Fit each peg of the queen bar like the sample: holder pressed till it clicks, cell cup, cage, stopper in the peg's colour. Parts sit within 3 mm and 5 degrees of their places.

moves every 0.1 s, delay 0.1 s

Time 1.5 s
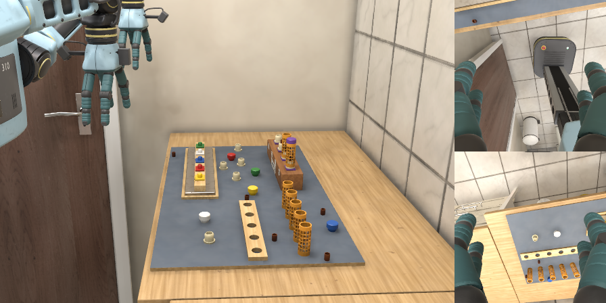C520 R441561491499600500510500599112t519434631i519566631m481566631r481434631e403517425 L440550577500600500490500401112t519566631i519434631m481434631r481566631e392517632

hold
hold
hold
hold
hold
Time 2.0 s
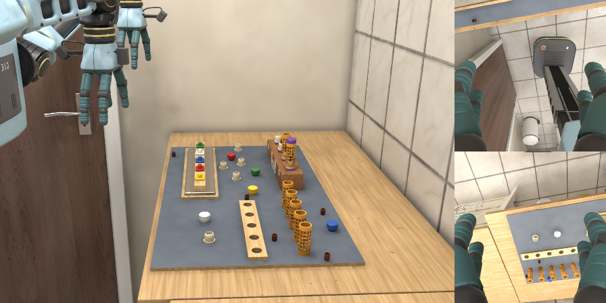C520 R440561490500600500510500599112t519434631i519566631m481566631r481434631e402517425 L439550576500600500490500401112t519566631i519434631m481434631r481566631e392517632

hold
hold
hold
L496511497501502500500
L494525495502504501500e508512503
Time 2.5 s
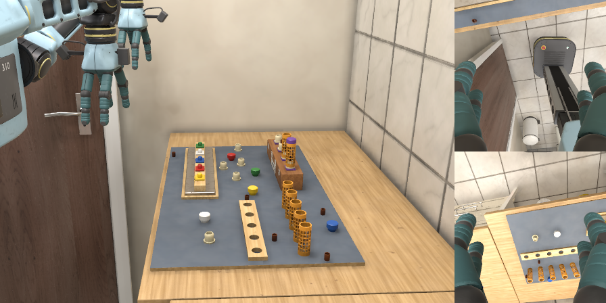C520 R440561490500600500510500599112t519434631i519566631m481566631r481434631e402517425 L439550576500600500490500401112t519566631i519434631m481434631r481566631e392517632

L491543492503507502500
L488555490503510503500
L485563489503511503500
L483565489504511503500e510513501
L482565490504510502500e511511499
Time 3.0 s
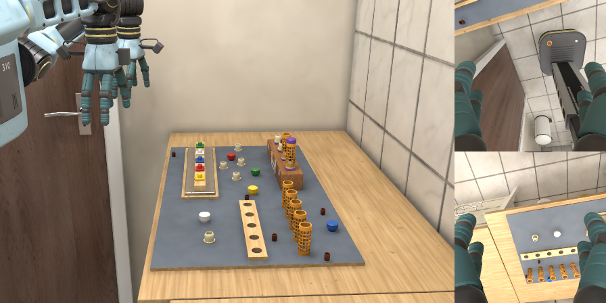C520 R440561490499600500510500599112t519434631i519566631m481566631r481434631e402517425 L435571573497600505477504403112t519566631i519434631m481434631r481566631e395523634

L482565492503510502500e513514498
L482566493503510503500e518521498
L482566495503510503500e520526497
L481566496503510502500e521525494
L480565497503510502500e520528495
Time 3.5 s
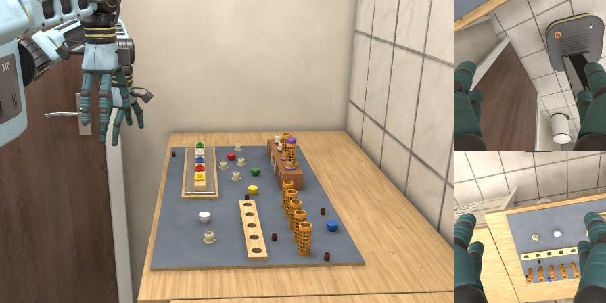C520 R440561490500600500510500599112t519434631i519566631m481566631r481434631e402517425 L428600570493599512463508408112t519566631i519434631m481434631r481566631e402530633

L479565498502510502500e519532494
L479564499502509502500e518535493
L478564501502509501500e516537491
Re500500500 L478564502503508501500e514539491
L477564504502508501500e509543492
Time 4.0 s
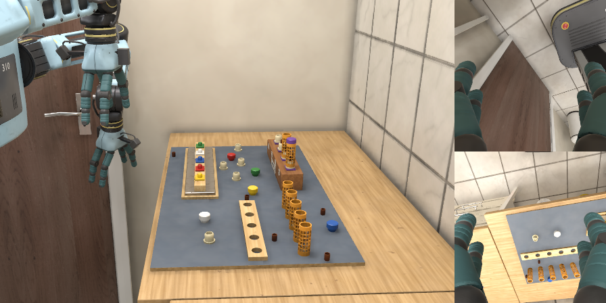C520 R440561490500600500510500599112t519434631i519566631m481566631r481434631e402517425 L419628569492598517450511414112t519566631i519434631m481434631r481566631e410543630

L476564505502508502500e506544492
L475564507502508502500e502544493
L475563509502507501500e499543492
L474563511502507501500e496542492
L474562512502507501500
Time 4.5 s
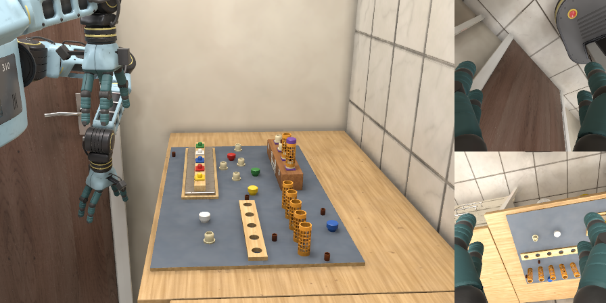C520 R440561490500600500510500599112t519434631i519566631m481566631r481434631e402517425 L410654572491597522441512420112t519566631i519434631m481434631r481566631e414562626

L473561514502507501500e492537491
L473560515502506501500e489537492
L471559517502505501500
L471559519501505501500
L470558521501505500500
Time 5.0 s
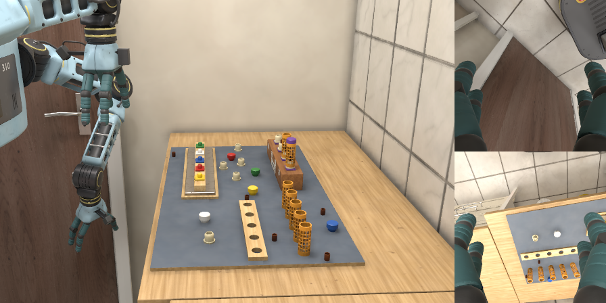C520 R440561490500600500510500599112t519434631i519566631m481566631r481434631e402517425 L398684579491596527433514427112t519566631i519434631m481434631r481566631e410579621

L470557522501505500500
L469555523501504500500
L470554525501504501500e477531490
L469554527500504501500
L468553529500503501500
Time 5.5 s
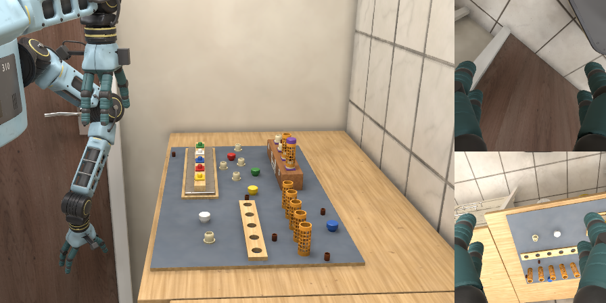C520 R440561490500600500510500599112t519434631i519566631m481566631r481434631e402517425 L385709589491595530428514432112t519566631i519434631m481434631r481566631e404593616

L467552530500503500500
L468549530
L472541527
L479530521500501500500
L487517513
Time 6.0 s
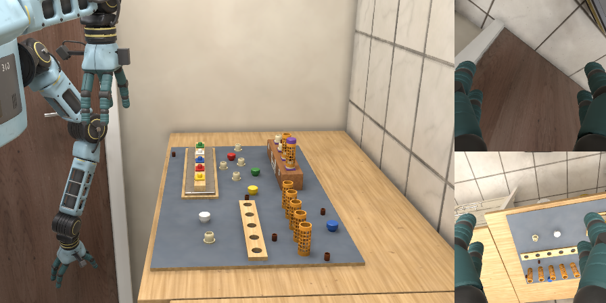C520 R440561490500600500510500599112t519434631i519566631m481566631r481434631e402517425 L371730601492595530426514435112t519566631i519434631m481434631r481566631e392606609

hold
hold
hold
hold
B501500505
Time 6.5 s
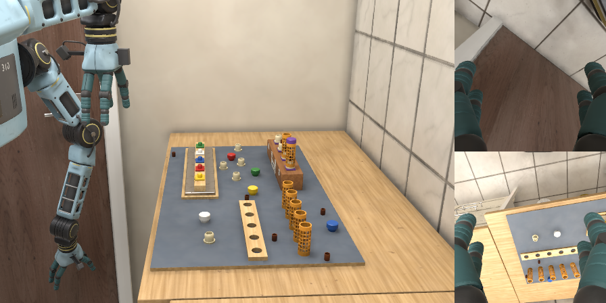C520 R440561490499600500510500599112t519434631i519566631m481566631r481434631e402517425 L369733603492595530425514435112t519566631i519434631m481434631r481566631e388609607

B504501514
B507502525
B510503536
B512504546
B514505554
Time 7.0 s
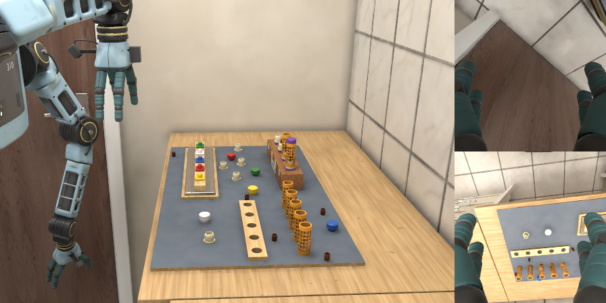C520 R446561498500600500502500600112t519434631i519566631m481566631r481434631e411517429 L366733606489595529431514429112t519566631i519434631m481434631r481566631e386608610

B516505562
B518506569
B520507575
B521507579
B522507583
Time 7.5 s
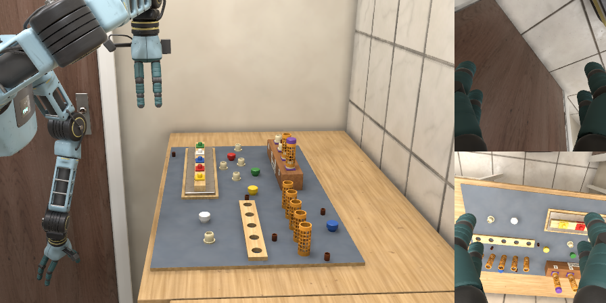C520 R456561523500600500481500598112t519434631i519566631m481566631r481434631e439517450 L355733611483595527447514416112t519566631i519434631m481434631r481566631e373608620

B522507585
B522508585
B522508583
B522508581
B521507577
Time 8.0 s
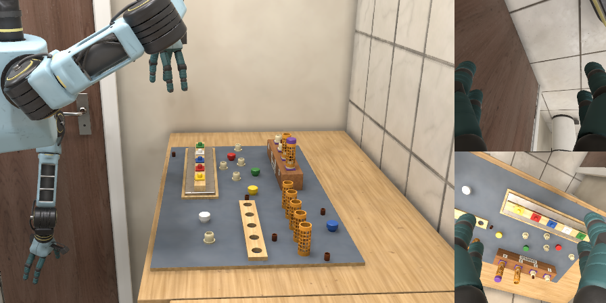C520 R462561560500600500453500588112t519434631i519566631m481566631r481434631e467517485 L340733614476595520474514404112t519566631i519434631m481434631r481566631e354608628

B519506572
B517505566
B515505559
B513504550
B511504540
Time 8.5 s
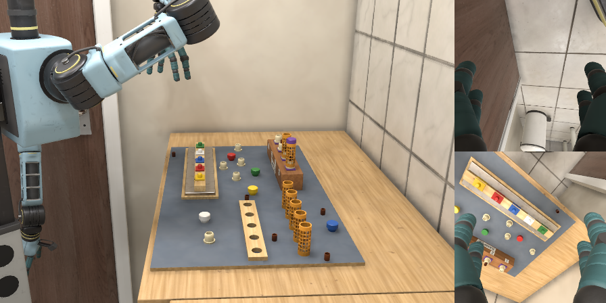C520 R457561594500600499431500572112t519434631i519566631m481566631r481434631e482517520 L325733613472595513501514401112t519566631i519434631m481434631r481566631e336609630

B508503531
B506502521
hold
hold
hold
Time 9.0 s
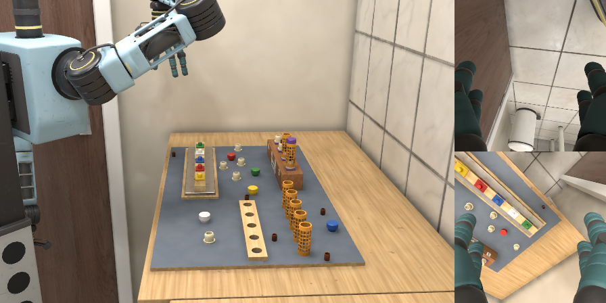C520 R454561604500600499425500566112t519434631i519566631m481566631r481434631e485517535 L321733612471595511509514401112t519566631i519434631m481434631r481566631e329608630

hold
hold
hold
R505506503501500499500t500509500i500491500m500491500r500509500
R511513507502499499500t500512500i500488500m500488500r500512500
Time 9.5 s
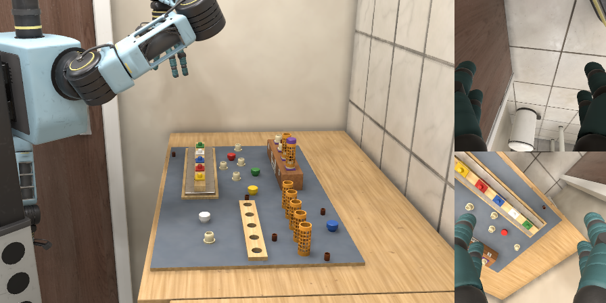C520 R454561604500600499425500567112t519435631i519565631m481565631r481435631e485517535 L321733612471595511509514401112t519566631i519434631m481434631r481566631e329608630

R521523513503499497500t500511500i500489500m500489500r500511500
R529531518504499497500t500511499i500490499m500490499r500510499
R534538522505499496500t500511500i500489500m500489500r500511500
R536541524505498495500t500511500i500489500m500489500r500511500e506517506
R537542524506498495500t500512500i500488500m500488500r500512500e505517507
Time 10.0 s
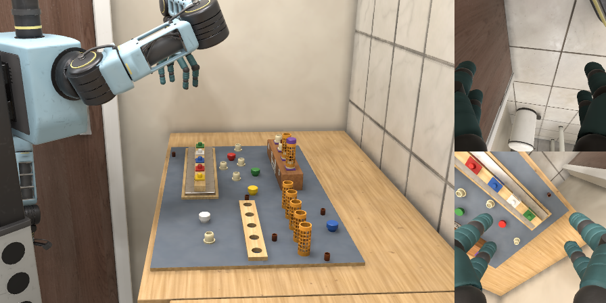C520 R465573611503600504424500565077t519454631i519548631m481548631r481452631e487523536 L321733612471595511509514401112t519566631i519434631m481434631r481566631e329608630

R537541524506498495500t500512500i500489500m500489500r500511500e504517508
R537541524506498495500t500512500i500489500m500489500r500511500e504520509
R537542525506498495500t500505500i500488500m500488500r500512500e503521510
R538542525506498495500t500505500i500495500m500495500r500505500e502522512
R538542525506499495500i500495500m500495500r500505500e501523512
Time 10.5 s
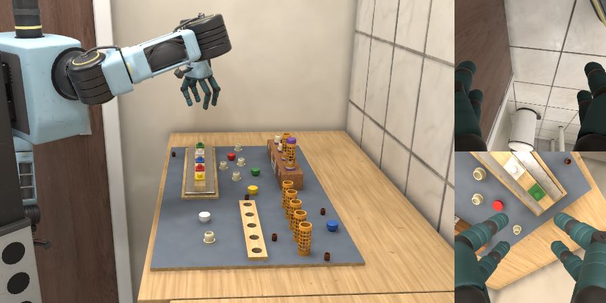C520 R479589622509599511422500563047t519469631i519533631m481533631r481467632e489531540 L321733612471595511509514401112t519566631i519434631m481434631r481566631e329608630

R537542525506499495500t500512497i500483496m500483496r500517496e499522514
R537542524507498495500t500502499i500497499m500497499r500503499
R537542524507498495500t500498500
R537541524507498495500i500506501m500506501r500494501
R537541524506499495500
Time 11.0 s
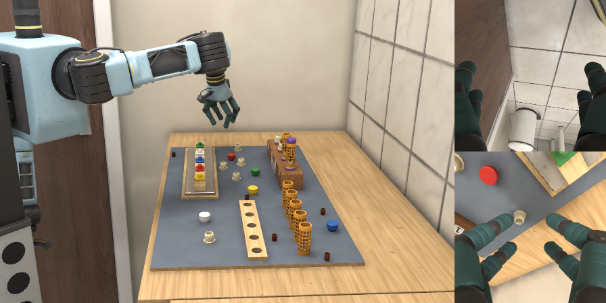C520 R495607633514597519421500561034t519475630i519524630m481524630r481476630e488541547 L321733612471595511509514401112t519566631i519434631m481434631r481566631e329608630

R535539522506499495500
R528531518505499496500
R520522513504499496500
R511512507
hold
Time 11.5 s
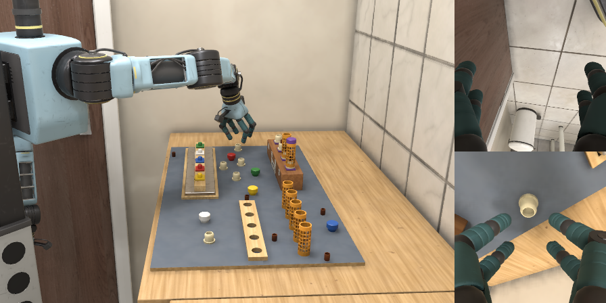C520 R510623643520594526419500559039t519472631i519527631m481527631r481473631e484552555 L321733612471595511509514401112t519566631i519434631m481434631r481566631e329608630

hold
hold
hold
hold
hold
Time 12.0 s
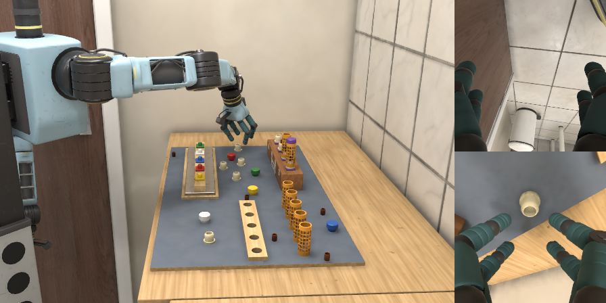C520 R510624644520594527420500559039t519472631i519527631m481527631r481473631e484553556 L321733612471595511509514401112t519566631i519434631m481434631r481566631e329608630

R500498498
hold
hold
hold
R498508498t500505500i500495500m500495500r500505500
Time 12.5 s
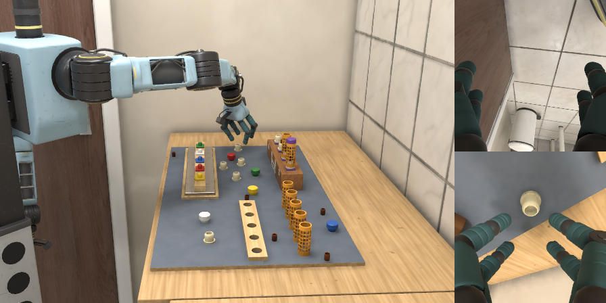C520 R510624643521594527420500559039t519472631i519527631m481527631r481473631e484553555 L321733612471595511509514401112t519566631i519434631m481434631r481566631e329608630

R498517498t500511500i500489500m500489500r500511500
R498518498t500511500i500489500m500489500r500511500
R499512498t500502500i500495499m500495499r500505499
R500504499501500500500t500510496i500483494m500483494r500517494
Rt500503499i500495499m500495499r500505499
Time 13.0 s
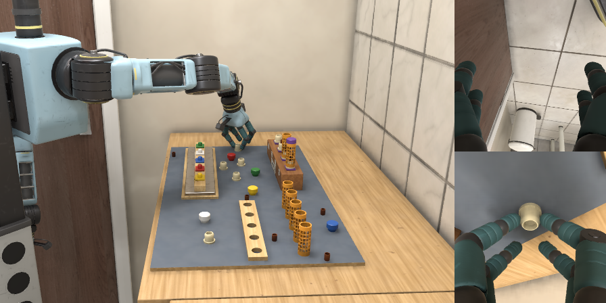C520 R510629643521594527420500559019t519482631i519517630m481517630r481483630e483556556 L321733612471595511509514401112t519566631i519434631m481434631r481566631e329608630

Rt500512496i500483494m500484494r500516494
R499498498t500520491i500471484m500477487r500523487
R497491497t500523489i500467480m500475484r500525484e502493499
R492482495t500523489i500466480m500477485r500523485e505485495
R479475490i500466479
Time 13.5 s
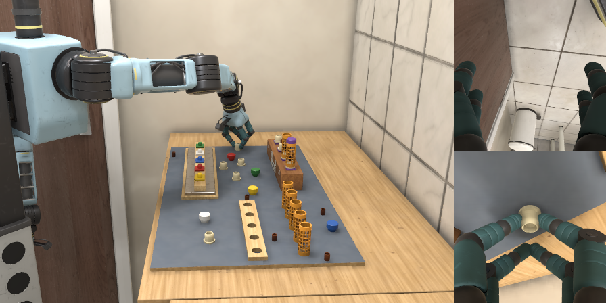C520 R510629643520594528420500559013t519485629i519514630m481505627r481495627e484555555 L321733612471595511509514401112t519566631i519434631m481434631r481566631e329608630

R464472483t500517493i500473486m500484491r500516491
R453471477t500513496i500478490m500490495r500510495
R447472474t500515494i500475487m500486492r500514492
R446474474t500518492i500472485m500483490r500517490e507476480
R449478475t500520491i500470483m500481488r500519488e504479485
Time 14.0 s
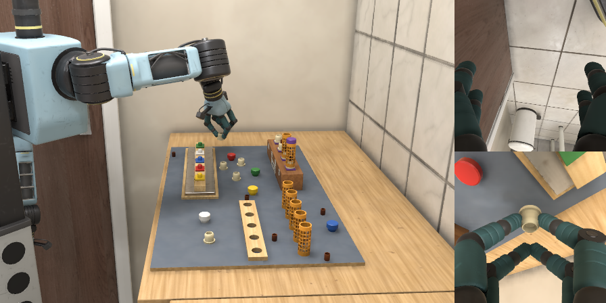C520 R493616635521594528420500559013t519485630i519515630m481505627r481495627e489545547 L321733612471595511509514401112t519566631i519434631m481434631r481566631e329609630

R459489480t500521490i500467481m500478487r500522487e502487491
R472499486i500468482m500479487r500521487e500495498
R485504492t500520491i500470483m500481488r500519488
R493503496t500514494i500477489m500488493r500512493
Rt500508498i500486495m500496499r500504499
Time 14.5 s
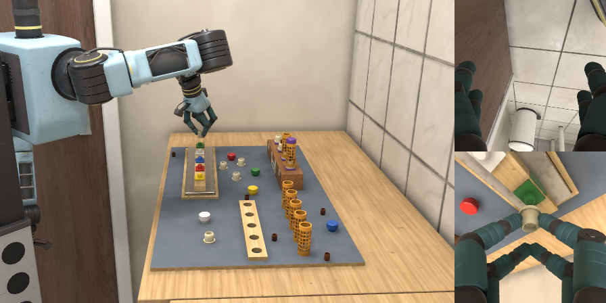C520 R480614628521594528420500559013t519486630i519515630m481505627r481495627e490539543 L321733612471595511509514401112t519566631i519434631m481434631r481566631e329609630

R499499499500499501500t500507498i500488495m500498499r500502499
R499499499i500487495m500498499r500502499
Rt500507498i500489496m500499499r500501499
Rt500506498i500490497m500501500r500499500
R499504497500500499500t500505498i500491497
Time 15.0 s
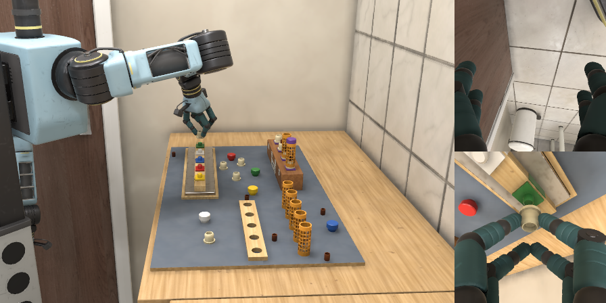C520 R479614628520594528419499559014t519485631i519515630m481507628r481493628e490540543 L321733612471595511509514401112t519566631i519434631m481434631r481566631e329609630

R499507496
R498509496
R499507497500500499500t500506498i500489496m500498499r500502499
R499507498t500507498i500488495m500497499r500503499
R500506498t500508498i500487495m500496499r500504499
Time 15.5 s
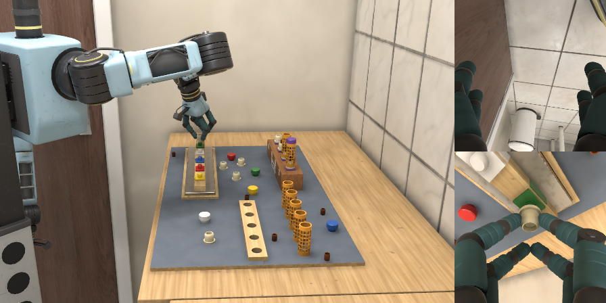C520 R479616627521594528419500559015t519484631i519515631m481507628r481493628e490541543 L321733612471595511509514401112t519566631i519434631m481434631r481566631e329609630

R500505499
Rm500498499r500502499
Rt500506498i500490497m500499500r500501500
Rt500505498i500491497m500501500r500499500
hold
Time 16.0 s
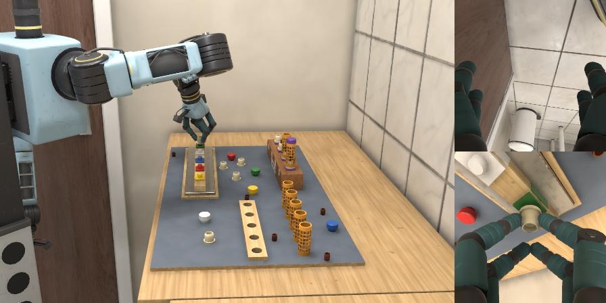C520 R479618627521594528419501559014t519485631i519515631m481507628r481493628e490541543 L321733612471595511509514401112t519566631i519434631m481434631r481566631e329609630

Rt500504499i500493498
Rt500501500i500498499m500499500r500501500
R500499499t500499500i500501500m500501500r500499500
Rt500497500i500503500m500503500r500497500
R500498499t500495500i500505500m500505500r500495500
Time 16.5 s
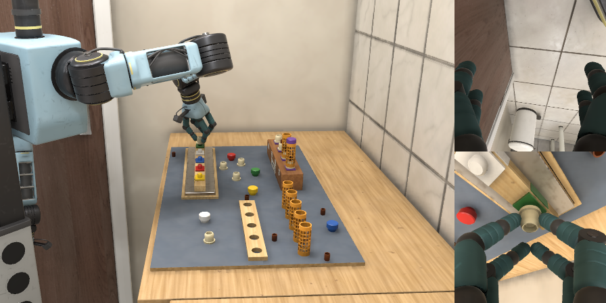C520 R479618627521594528419501559017t519483631i519516631m481508628r481492628e490541543 L321733612471595511509514401112t519566631i519434631m481434631r481566631e329609630

R499492499t500491500i500510500m500513502r500487502
R499486499t500494500i500507500m500513502r500487502
R499480499m500511502r500489502
R500480499
R500485499m500504501r500496501
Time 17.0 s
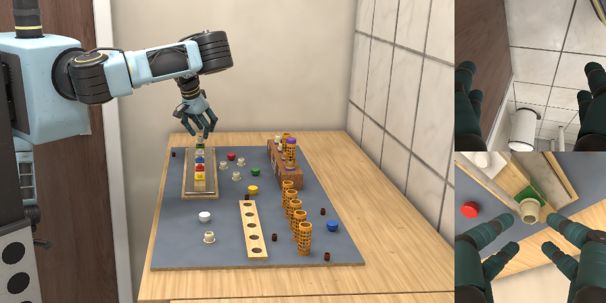C520 R479613627521594528419501559034t519475631i519525631m481522630r481478630e490540542 L321733612471595511509514401112t519566631i519434631m481434631r481566631e329609630

hold
hold
hold
R501501501492501506500t500505500i500495500m500495500r500505500
R503502503484501512500
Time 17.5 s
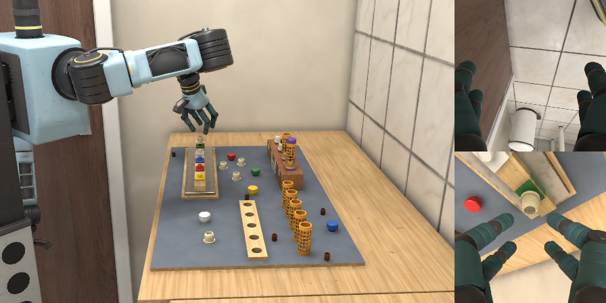C520 R479611627521594528419501559034t519475631i519525631m481525631r481475631e490539542 L321733612471595511509514401112t519566631i519434631m481434631r481566631e329609630

R504504505479501517500t500505500m500495500r500505500
R503505504479500517500t500505500i500495500m500495500r500505500
R500502502485500512500t500505500i500495500m500495500r500505500
R499499500t500505500m500495500r500505500e492502514
Rt500505500i500495500m500495500r500505500
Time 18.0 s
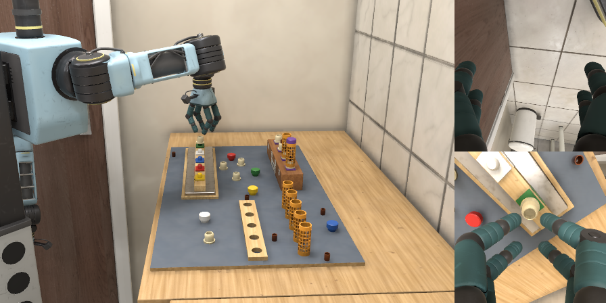C520 R480613629502600502420500559019t519483631i519518631m481517631r481483631e486543552 L321733612471595511509514401112t519566631i519434631m481434631r481566631e329609630

R500498498500500500500t500505500i500495500m500495500r500505500
R500499499t500504500m500495500r500505500
Ri500495500
Rt500505498i500493497m500493497r500507497
Rt500514493i500480490m500480490r500520490
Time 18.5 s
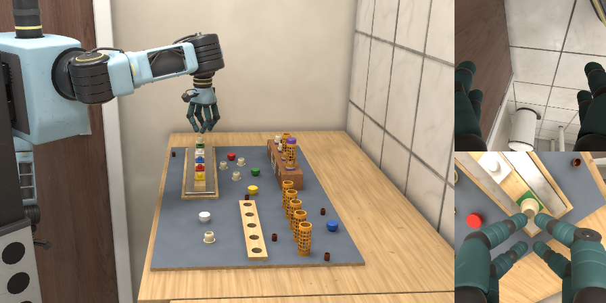C520 R480612629500600500420500559005t519490631i519511631m481510631r481490631e485543553 L321733612471595511509514401112t519566631i519434631m481434631r481566631e329609630

Rt500500501i500500501m500500501r500500501
R500500498t500496502
R500504498i500503502
R501508499
R501515499m500501500r500499500
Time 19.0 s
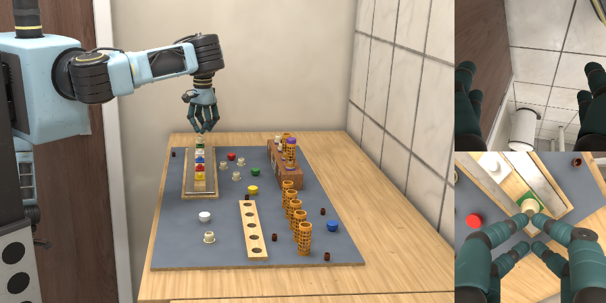C520 R480613628500600500420500559002t519491631i519509631m481509631r481491631e485543553 L321733612471595511509514401112t519566631i519434631m481434631r481566631e329609630

R500519499
R500520498
R500517498
R501517498i500500501
R502513499
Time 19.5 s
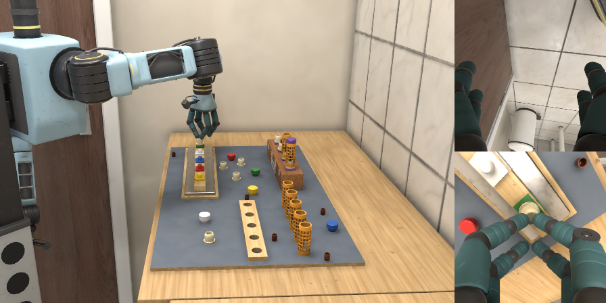C520 R479617629500600500420500560003t519491630i519511630m481509631r481491631e485546554 L320733612471595511509514401112t519566631i519434631m481434631r481566631e329608630

R503504499i500498500m500497499r500503499
R503495499t500505498i500493497m500491496r500509496
R502488499
R501482499i500492497e500488499
R499484498t500498501i500501501m500503501r500497501
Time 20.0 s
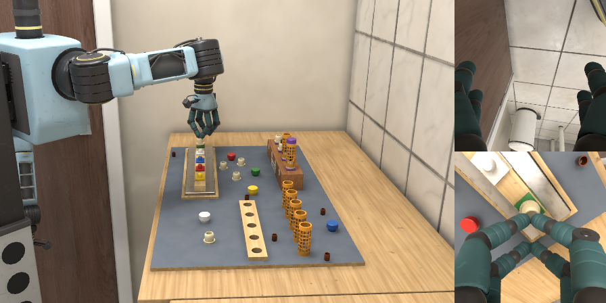C520 R480616629500600500420500560000t519493629i519507629m481506630r481494630e485546554 L321733612471595511509514401112t519566631i519434631m481434631r481566631e329609630

Ri500503502
hold
hold
hold
hold
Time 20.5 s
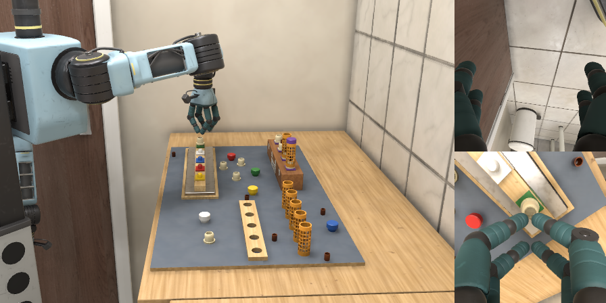C520 R480613629500600500420500560002t519491631i519509630m481509631r481491631e485543553 L321733612471595511509514401112t519566631i519434631m481434631r481566631e329608630

R499504499
R500509499500499501500
R500515499
R500518498
R500519498500500500500
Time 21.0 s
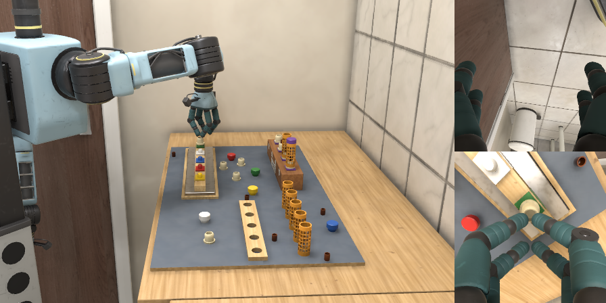C520 R480616629499600500419500559002t519491631i519509631m481509631r481491631e485544554 L321733612471595511509514401112t519566631i519434631m481434631r481566631e329608630

R500519498i500500501
R501520499
R501515500t500498502
R501505499
R500494499
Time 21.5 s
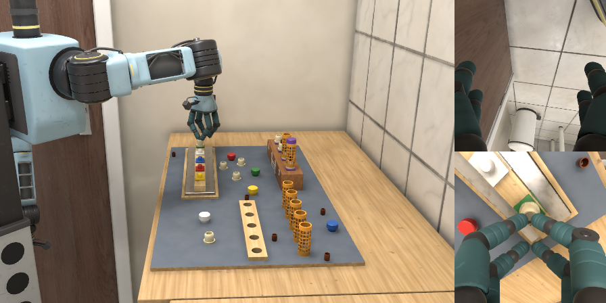C520 R480618629499600499419500559002t519490630i519509630m481509631r481491631e484546555 L321733612471595511509514401112t519566631i519434631m481434631r481566631e330608630

R500487499t500500502i500502502
R500482499
R499484498i500500501
Rt500500499i500500499
Ri500499499
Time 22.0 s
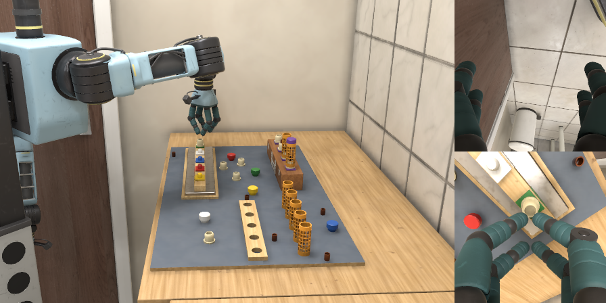C520 R480613629500600500419500559004t519490632i519510632m481509631r481491631e485544553 L321733612471595511509514401112t519566631i519434631m481434631r481566631e329609630

Rt500500499
hold
hold
hold
hold
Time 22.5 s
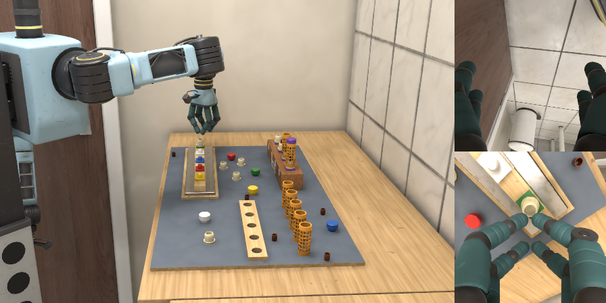C520 R480613629500600500419500559003t519490631i519509631m481509631r481491631e485544553 L321733612471595511509514401112t519566631i519434631m481434631r481566631e329608630

R499500498
hold
hold
hold
R495494489e503491494
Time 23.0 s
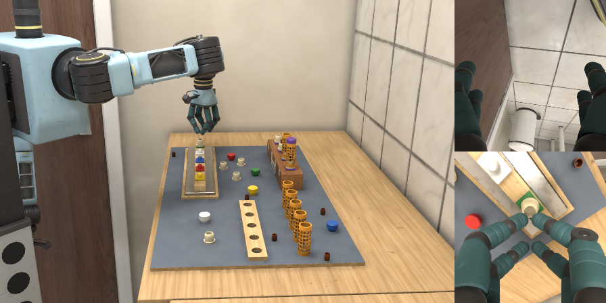C520 R480613628500600500419500559003t519490631i519509631m481509631r481491631e485544553 L321733612471595511509514401112t519566631i519434631m481434631r481566631e329608630

R491489480e508488483
R488485474e510486478
R488486474
R492490482
hold
